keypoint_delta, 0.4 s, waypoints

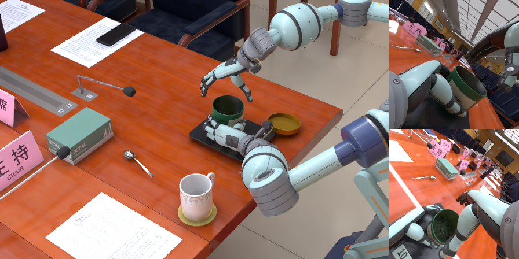R 43 1140 1550, 1 100 0, -96 1 29, 96, tips 15 -23 117, 21 117 118, 4 117 119, -13 117 115. L 40 1224 1544, -1 26 97, 99 13 -2, 87, tips 16 6 125, 20 -97 127, 3 -95 126, -12 -91 122. Camera 2041, -3 63 78, 100 5 0

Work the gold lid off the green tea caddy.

R563498511497500491503500508t500498499i500502498m500502498r500502499 L500500500505500500496499500t501501500i500499500m500499500r500499500
